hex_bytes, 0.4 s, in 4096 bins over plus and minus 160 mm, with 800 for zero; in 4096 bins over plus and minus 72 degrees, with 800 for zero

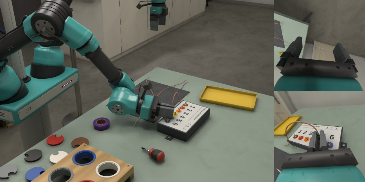R 110 620 1002, 97 12 -20, -20 0 -98, 7. L 100 482 1624, 0 100 0, 43 0 90, 94. Camera 684, -1 47 88, 100 2 0

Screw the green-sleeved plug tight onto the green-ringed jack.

8007F57FE5037FD860FFF7FD7FC800800800801000
